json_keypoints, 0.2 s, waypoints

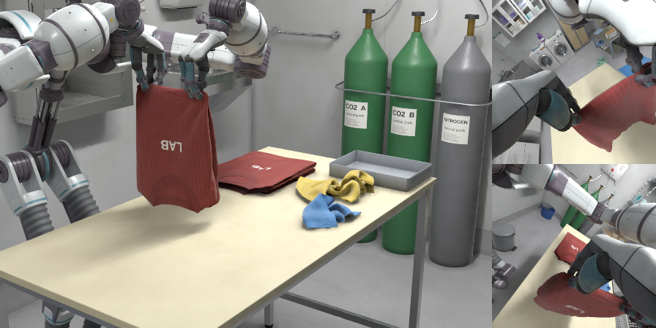R 450 -35 395, 0 0 -100, 0 100 0, 2, tips 21 45 153, 31 66 154, 6 69 154. L 629 -36 393, 0 0 -100, 1 100 0, 2, tips 23 -42 154, 29 -65 154, 6 -63 155. Base. Camera 1850 -1487 764, -56 77 -29, 81 59 0
{"right": {"points": [449.9, -35.3, 514.7, 449.6, -45.7, 394.7, 449.6, -24.2, 394.8], "thumb": [20.7, 45.1, 152.9], "index": [30.6, 65.5, 154.3], "middle": [6.3, 68.6, 153.8]}, "left": {"points": [628.9, -35.3, 513.1, 629.3, -24.7, 393.0, 629.1, -46.4, 393.1], "thumb": [22.5, -41.6, 153.5], "index": [29.3, -64.6, 154.4], "middle": [5.8, -62.8, 154.9]}, "base": [0.0, 0.0, 0.000]}

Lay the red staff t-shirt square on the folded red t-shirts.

{"right": {"points": [449.4, -34.2, 514.8, 449.6, -45.0, 394.9, 449.6, -25.0, 394.8], "thumb": [23.2, 60.6, 147.6], "index": [29.2, 55.8, 150.0], "middle": [6.1, 64.9, 152.0]}, "left": {"points": [628.7, -36.9, 513.4, 629.1, -25.7, 393.5, 629.0, -45.9, 393.3], "thumb": [22.6, -60.6, 147.5], "index": [28.9, -53.3, 149.6], "middle": [6.4, -56.3, 151.7]}, "base": [-4.9, 33.9, -0.001]}
